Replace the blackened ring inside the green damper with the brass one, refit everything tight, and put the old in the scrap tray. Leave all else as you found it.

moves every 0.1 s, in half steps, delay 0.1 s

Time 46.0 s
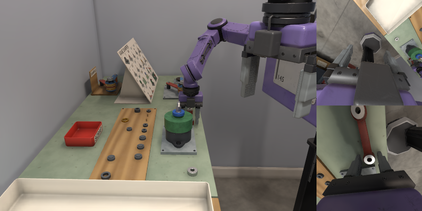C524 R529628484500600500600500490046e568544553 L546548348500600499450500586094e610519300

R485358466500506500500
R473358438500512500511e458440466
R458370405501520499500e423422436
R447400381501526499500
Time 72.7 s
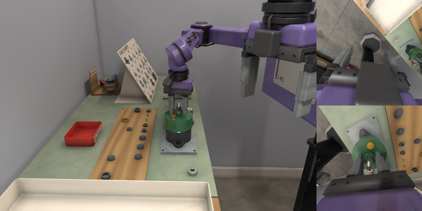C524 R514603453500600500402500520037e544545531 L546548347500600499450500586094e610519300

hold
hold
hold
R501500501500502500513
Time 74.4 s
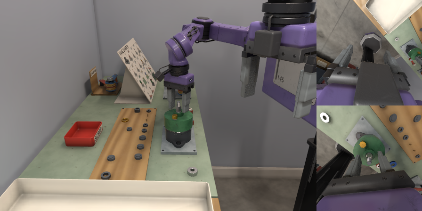C524 R514598453500600500438500578050e545537531 L546548348500600499450500586094e610519300

R500500500500670500500
R500500500500670500500e504462493
R500500500500672500500
R500498500500672500500e507460493
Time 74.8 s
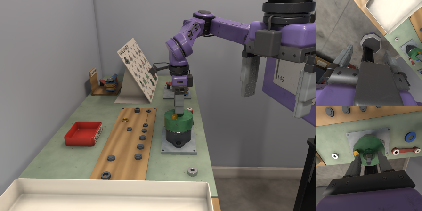C524 R514598453500600500522500598050e546531530 L546548348500600499450500586094e610519300

R500498500500672500500
R500498500500670500500e507458487
R500500500500670500500
R500500500500672500500e508458486
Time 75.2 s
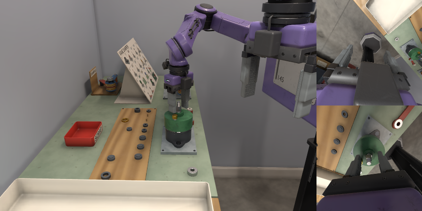C524 R514598453500600500590500544050e547524528 L546548348500600499450500586094e610519300

R501500501499672499500
R500500500499672499500
R500500500500668500500e512448476
R500498500501652499500
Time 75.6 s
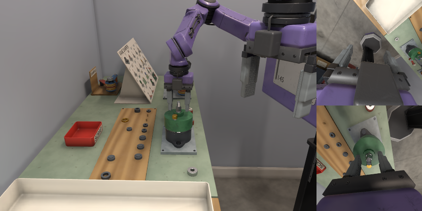C524 R514598453500600500590500457050e548517525 L546548348500600499450500586094e610519300

R500502500501628499500
R500516500500586500500
R500532500e494498489
R500532500
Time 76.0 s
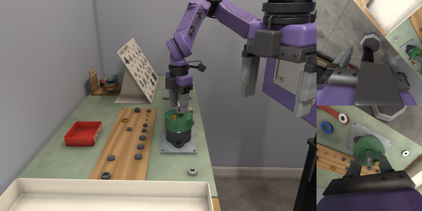C524 R514599453500600500545500411050e549512522 L546548347500600499450500586094e610519300

R501522501500506500478
hold
hold
hold
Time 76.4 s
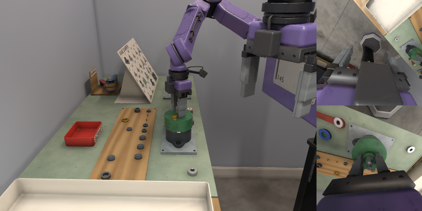C524 R514603453500600500541500409037e548513522 L546548348500600499450500586094e610519300

R501502501500494500500
R500502500500470500500
R500502500500440500500
R500502500500402500500e491536519
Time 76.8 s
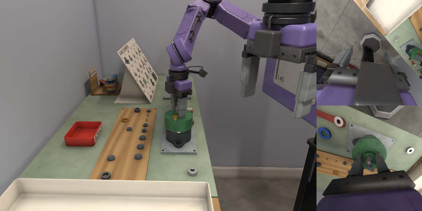C524 R514603453500600500546500411037e548513522 L546548347500600500450500586094e610519300

R500502500500372500500
R500502500500352500500e489552526
R501502501500342500500
R501502501500338500500e491550521
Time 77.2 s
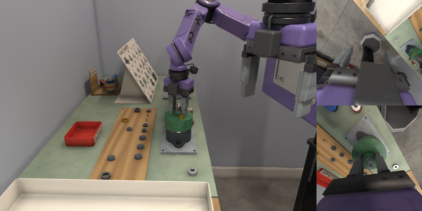C524 R514603453500600500594500466037e547520526 L546548348500600500450500586094e610519300

R501502501500338500500
R503502500500338500500e492548517
R503502500500338500500
R503502500500338500500
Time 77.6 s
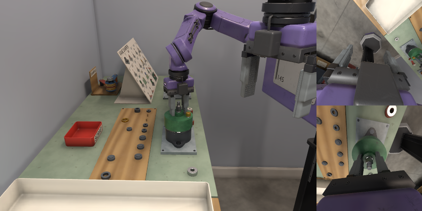C524 R514602453500600500588500548037e546527528 L546548348500600500450500586094e610519300

R503502500500338500500e495544511
R503502500500338500500
R503502500500338500500
R503502500500336500500e496540507
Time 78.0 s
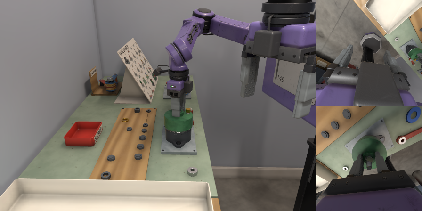C524 R514602453500600500533500594037e545531530 L546548348500600500450500586094e610519300

R503502500500338500500
R501502501500338500500e497544509
R501502501500340500500
R501502501500356500500
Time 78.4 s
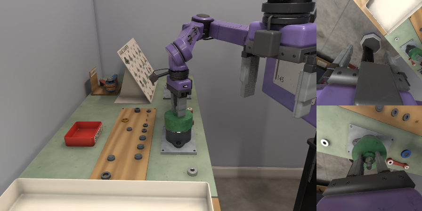C524 R514602453500600500451500587037e545536531 L546548347500600500450500586094e610519300

R501502501500378500500
R501502501500418500500
R501500501
R501494501
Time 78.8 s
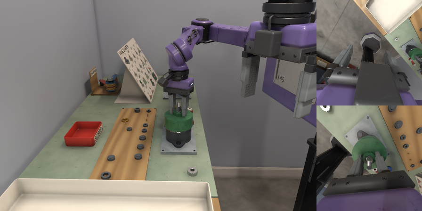C524 R514602453500600500410500544037e544540531 L546548347500600500450500586094e610519300

R501488501e501500501
R501486501
hold
hold
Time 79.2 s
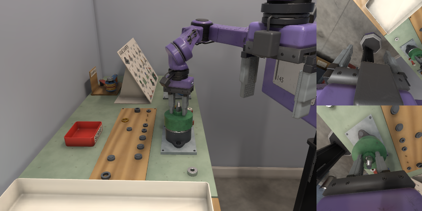C524 R514602453500600500408500539037e545541531 L546548347500600500450500586094e610519300

hold
hold
hold
R500478500
R500458500
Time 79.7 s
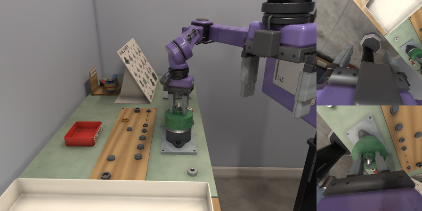C524 R514601453500600500408500539037e545541531 L546548348500600499450500586094e610519301

R500418500
R503388500e507448496
R503370500e508444494
R501376501
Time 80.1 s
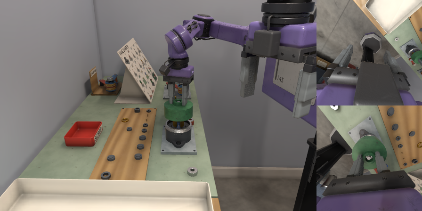C524 R514590453500600500408500539037e545536531 L546548348500600499450500586094e610519301

R500406511500510500500
R497440530500524500500
R496470565500550500500
R491486602500578500500
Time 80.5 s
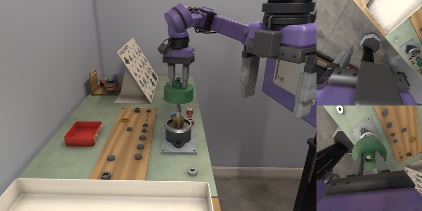C524 R514576457500600500412500548037e549529533 L546548347500600500450500586094e610519300

R489494636500604500500
R487496659500620500500
R486500672500630500500e597530587
R486508674501634499500e594546578
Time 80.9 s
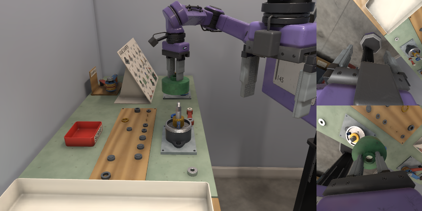C524 R512575475500600500445500583037e558529543 L546548348500600500450500586094e610519300

R486534672501634499500e594556570
R487562667501630499500
R487594659501624499500
R490616647501614499500
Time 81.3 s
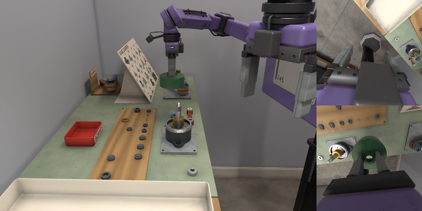C524 R510583504500600499519501598036e576539556 L546548348500600500450500586094e610519300

R491640632501602499500
R492648613503586500500
R495644584503564500500
R499628554501540501500
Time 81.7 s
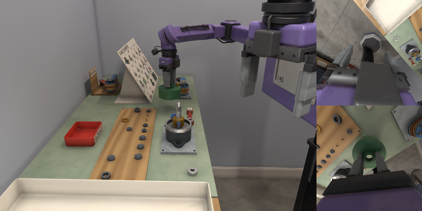C524 R509604522500600499563500578037e584547559 L546548348500600499450500586094e610519300

R501598528501522501500
R502570513
R502540504
R501520499
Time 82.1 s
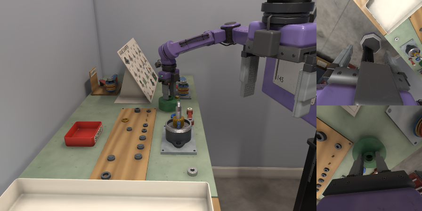C524 R509618526500600500570500571037e585548559 L546548348500600499450500586094e610519300

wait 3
R501506499
R501502499
hold
R501504499499500499513
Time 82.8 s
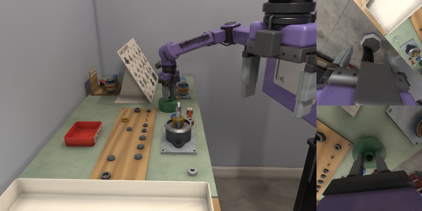C524 R509618526499600500570500571037e585548559 L546548348500600500450500586094e610519300

hold
R503504500
hold
R503498500
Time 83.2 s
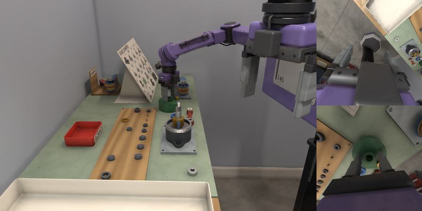C524 R509618526500600500570500571050e585548559 L546548348500600499450500586094e610519300

R500484500
R500462497500498500500
R501422484500488500500
R502388466500476500475
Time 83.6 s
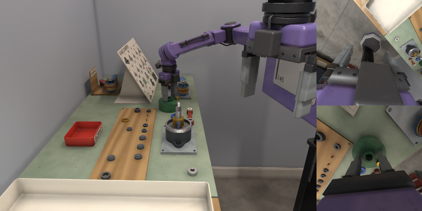C524 R509617526500600500570500571050e585548559 L546548348500600499450500586094e610519300

R504362438500456500500
R507354408501436499500
R508362378501414499500
R509380354501398499500
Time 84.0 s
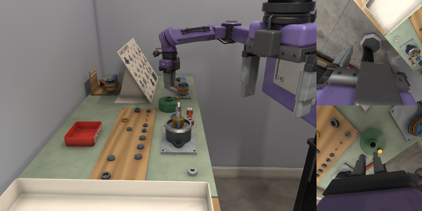C524 R509599519499600500557501582025e583546559 L546548348500600499450500586094e610519300

R511414337501386499500e411440454
R512446327500380500500
R515474321499376499500
R515490319499376499500
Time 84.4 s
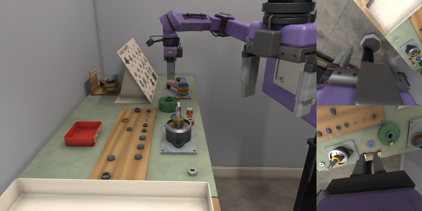C524 R510583496500600501505499600025e571536553 L546548348500600499450501586094e610519300

R514498317499374499500
R514504320499374499500e394480397
R512518324497378500500e400498391
R511540337497388500500e408522393
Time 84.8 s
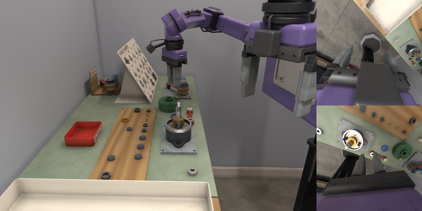C524 R512581466500600501436499577025e551530536 L546548348500600499450501586094e610519300

R509580368497410500500
R509614404497434500500
R506632442497460500500
R503630470
